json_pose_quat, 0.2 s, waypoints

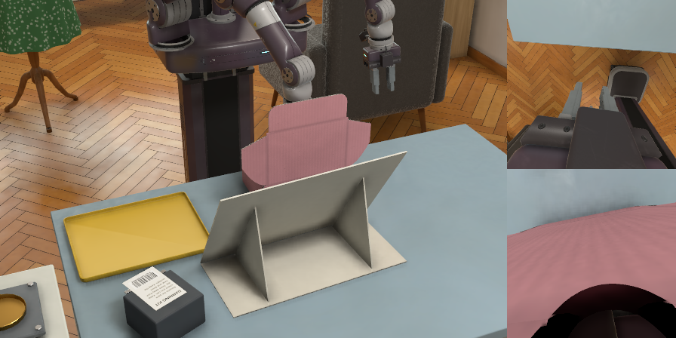R 540 -3 105, 1 -1 -100, 0 -100 1, 35. L 329 358 131, 8 8 -99, -12 -99 -9, 35. Base. Camera 2004 -647 1044, -80 29 -52, 35 94 -2
{"right": {"position": [0.540, -0.003, 0.105], "rotation": [0.005, 1.000, 0.002, 0.006], "gripper": 0.035}, "left": {"position": [0.329, 0.358, 0.131], "rotation": [0.043, -0.996, 0.061, -0.039], "gripper": 0.035}, "base": [0.000, 0.000, 0.000]}

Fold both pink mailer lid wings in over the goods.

{"right": {"position": [0.533, -0.010, 0.127], "rotation": [0.021, 0.998, 0.040, 0.050]}, "left": {"position": [0.349, 0.348, 0.135], "rotation": [0.070, -0.987, 0.109, -0.094]}}
